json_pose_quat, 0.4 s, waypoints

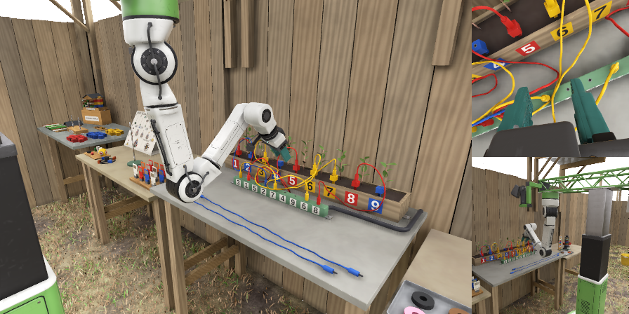R 783 -101 207, 62 -2 -78, -22 -96 -15, 44. Base. Camera -93 -712 538, 68 67 -30, 70 -72 -2
{"arm": {"position": [0.783, -0.101, 0.207], "rotation": [0.034, -0.935, 0.130, -0.328], "gripper": 0.044}, "base": [0.000, 0.000, 0.000]}

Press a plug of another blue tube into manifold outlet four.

{"arm": {"position": [0.700, -0.006, 0.169], "rotation": [0.169, -0.878, 0.372, -0.248]}, "base": [0.000, 0.000, -0.001]}
